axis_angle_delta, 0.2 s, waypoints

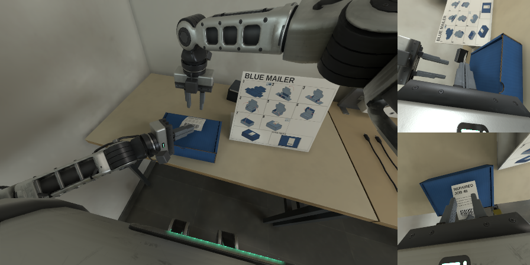R 471 102 986, 0 0 -100, -2 -100 0, 34. L 387 103 951, 73 -66 -19, -25 1 -97, 0. Base. Head 12 52. Camera 114 15 1292, 61 13 -78, 20 -98 0

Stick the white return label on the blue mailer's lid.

right position: -0.1 -0.1 -1.8; rotation: 0.09 0.48 0.87 0.6
left position: -0.1 -0.1 -1.8; rotation: 0.29 -0.37 -0.88 0.3
base: -0.1 0.0 0.0
head: 0.0 -0.2
